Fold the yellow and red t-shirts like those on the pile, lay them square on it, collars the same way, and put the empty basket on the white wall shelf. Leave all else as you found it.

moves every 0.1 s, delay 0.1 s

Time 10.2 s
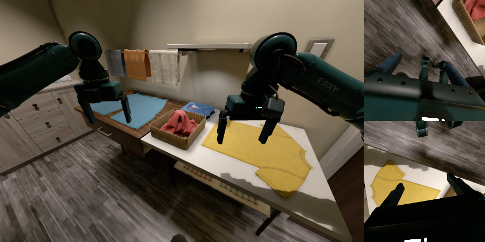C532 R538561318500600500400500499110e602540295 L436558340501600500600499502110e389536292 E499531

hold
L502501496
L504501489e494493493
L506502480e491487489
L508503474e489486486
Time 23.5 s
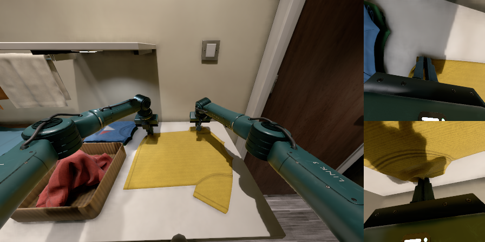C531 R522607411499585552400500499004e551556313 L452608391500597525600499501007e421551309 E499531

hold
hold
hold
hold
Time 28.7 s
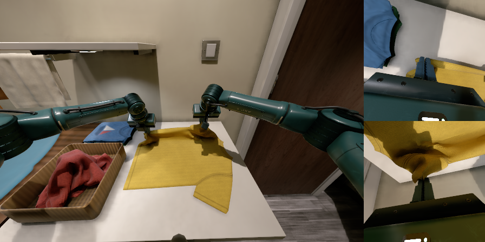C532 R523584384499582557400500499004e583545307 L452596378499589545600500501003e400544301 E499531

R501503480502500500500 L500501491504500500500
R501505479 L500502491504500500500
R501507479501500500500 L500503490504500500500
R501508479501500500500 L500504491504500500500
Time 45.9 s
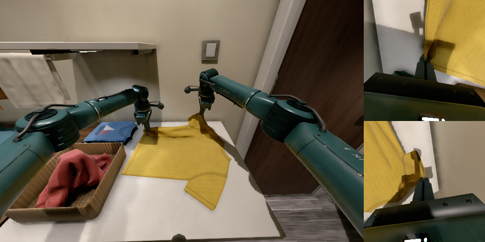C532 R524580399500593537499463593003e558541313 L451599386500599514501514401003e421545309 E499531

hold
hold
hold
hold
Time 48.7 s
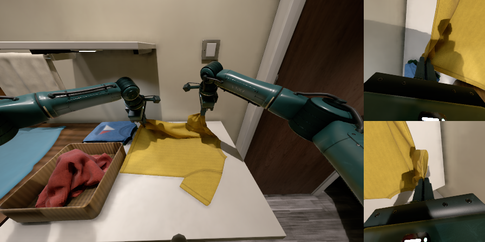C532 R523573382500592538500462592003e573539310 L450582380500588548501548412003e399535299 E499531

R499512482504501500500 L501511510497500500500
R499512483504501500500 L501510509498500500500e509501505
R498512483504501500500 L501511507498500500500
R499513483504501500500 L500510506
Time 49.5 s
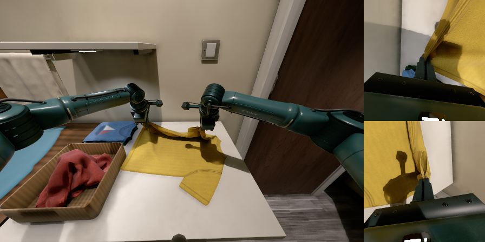C532 R522584368502587550503450587003e586545306 L451591387500591542501542409003e406539303 E499531

R499514485504501500500 L501509504
R499515485504501500500e506504497 L500508504499500500500
R499516486504501500500 L500508505
R498516487505501500500 L501508504
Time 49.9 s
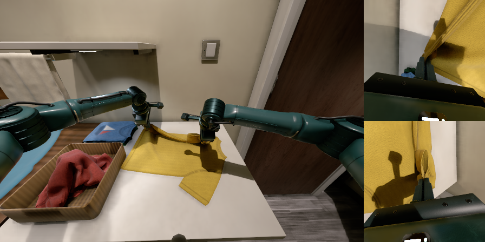C532 R521591362503584555504445583003e589548304 L451594389499591541501541409003e408541305 E499531

R499517487505501500500 L501508504
R499517488504501500500 L500507504
R499517489504501500500 L500508504
R499517490504501500500 L500508503
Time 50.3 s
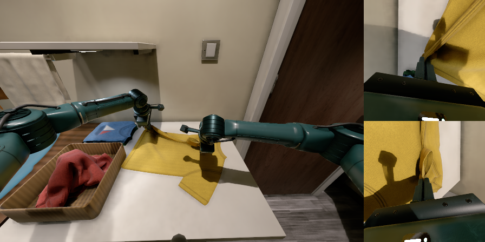C532 R521598357504580560505440579003e591552303 L451598391499591541501541409003e410543306 E499531

R499516491504500500500 L500507502
R500513493504500500500 L500504502500500500500
R500510495503500500500 L501503502
R500505497
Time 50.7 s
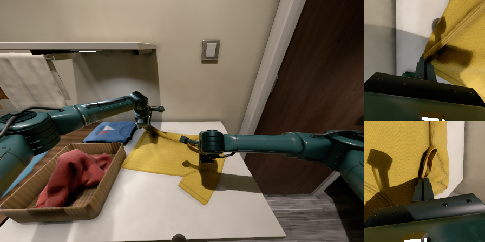C532 R521604353504576565506435576003e592556303 L451600392499591541501541409003e411545306 E499531

hold
hold
hold
hold
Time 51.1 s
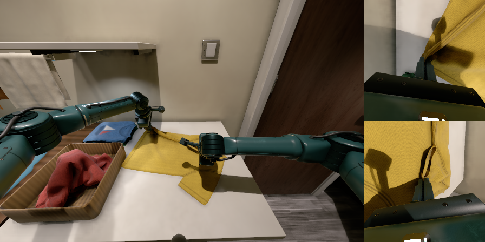C532 R521605353504576565506435575003e592557302 L451600392499591541501541409003e412545306 E499531

hold
R500500500500500500519
hold
hold
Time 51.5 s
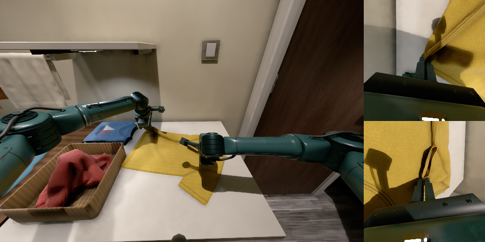C532 R521605353504576565506435575010e592557302 L451600392499591541501541409003e412545306 E499531

hold
hold
hold
hold
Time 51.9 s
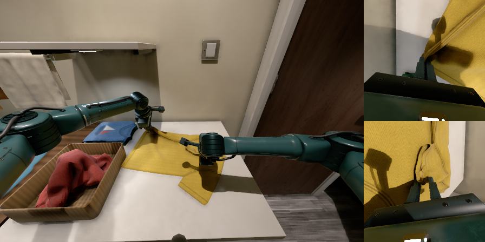C532 R521605353504576565506435575022e592557302 L451600392499591541501541409003e412545306 E499531

hold
R500495493
R500490486499498499500
R497487482499496499500
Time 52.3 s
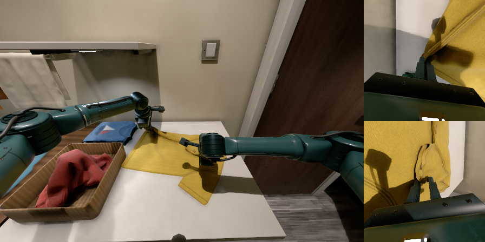C532 R520603351504576565505435576022e592556302 L451600392499591541501541409003e412545306 E499531

R493487483498494499503
R489488487498491497500
R485489491497488495496
R483490493497486494500
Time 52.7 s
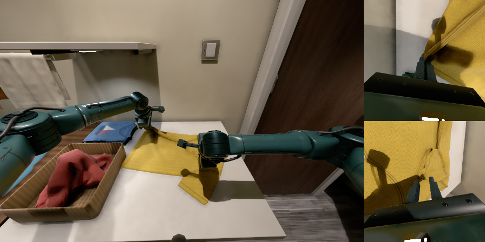C532 R517598345500577563495437577025e592553302 L451600392499591541501541409003e412545306 E499531

R481490495497486494492
R481491496497486494500
R480492497497486494493
R479493497497486494500
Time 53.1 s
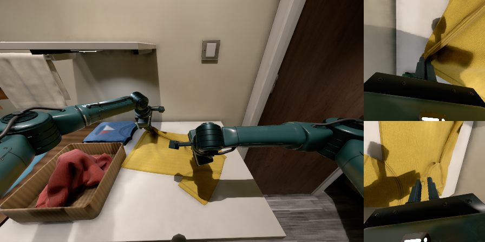C532 R509594342494581559473442577016e588549305 L451600392499591541501541409003e412545306 E499531

R478493498497486495500
R478495498497486495500
R479496499497487494497
R478497499497487494507
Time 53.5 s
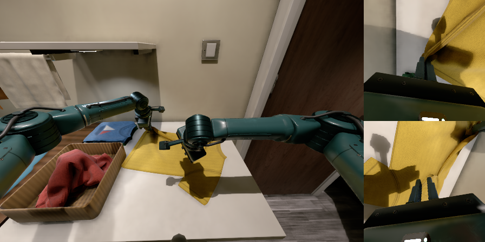C532 R500592341490584553453449572013e581546308 L451600392499591541501541409003e412545306 E499531

R478498499498486495500
R478500500500486495500
R477500501502486495500
R475501503502486496500
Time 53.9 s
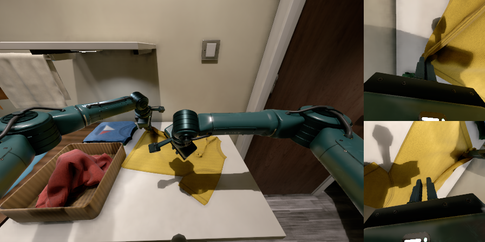C532 R490591342487586549436455562013e574544310 L451600392499591541501541409003e412545306 E499531

R473501504502486496503
R472502505503485496500
R471503506503485496494
R471504508503486496500
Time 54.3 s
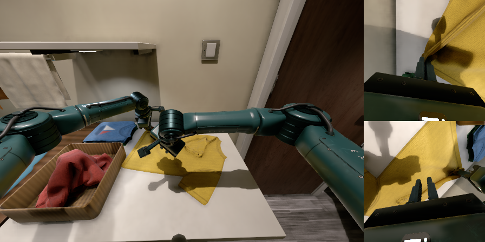C532 R479592343482585549421458545015e565543312 L451600392499591541501541409003e412545306 E499531

R471504509503486496500
R471504509503486496500
R471505509503486496500
R471505509503486495500
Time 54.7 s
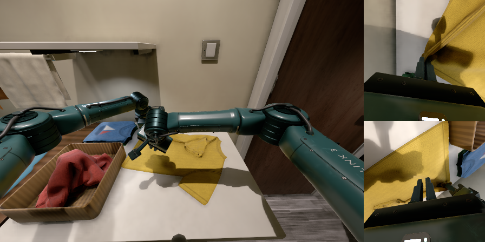C532 R466594347478585548411462526009e555544313 L451600392499591541501541409003e412545306 E499531

R473506509502485495500
R474506509502486496503
R476508510503488497503
R476512509502492498503
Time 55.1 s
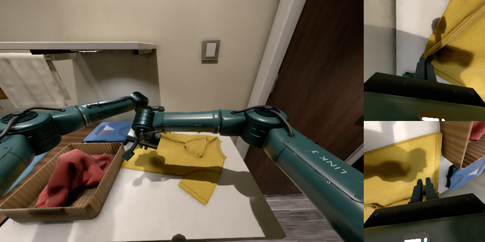C532 R455596351474585545405468506012e544545312 L451600392499591541501541409003e412545306 E499531

R477517509501497499497
R482520508
R489521506
R496519503500500501500 L500500500
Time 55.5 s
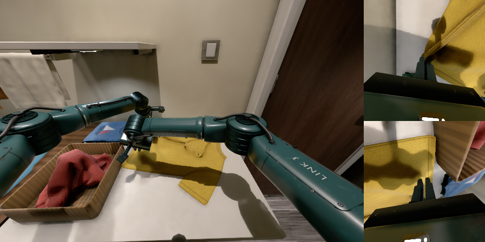C532 R447604355473585545405470501007e534549311 L451600392499591541501541409003e412545306 E499531

R499514502
R500508501
hold
hold
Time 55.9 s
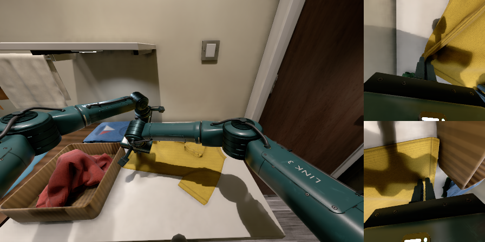C531 R446607356472585545405469501007e532552311 L451600392499591541501541409003e412545307 E499531

hold
L500501502
L500502505501500500500
L501502507503500500500
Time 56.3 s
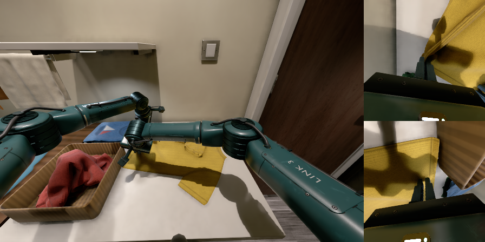C531 R446607356472585545405469501007e533552310 L451600393499591541501541409003e412545307 E499531

L502502508503500500500
L502502508503500500500
L502503509503500500500
L501503509504500500500
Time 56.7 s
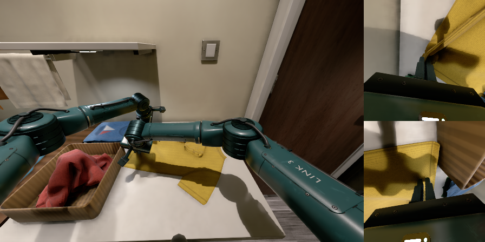C531 R446607356472585545405469501007e532552310 L452601396499589545501545411003e413546307 E499531

L502502509504500500500
L502502509504500500500
L501502509503500500500
L501502508503500500500
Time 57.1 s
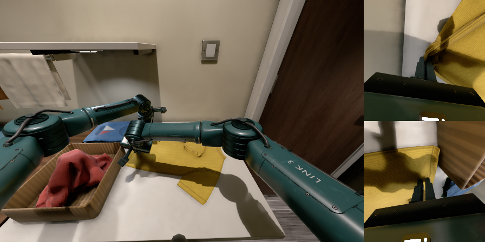C531 R446607356472585545405469501007e532552310 L453602399499587550501550413003e415547308 E499531

L502502508503500500500
R501507500499500500497 L501502507503500500500
L500502505
R500506499499500500506
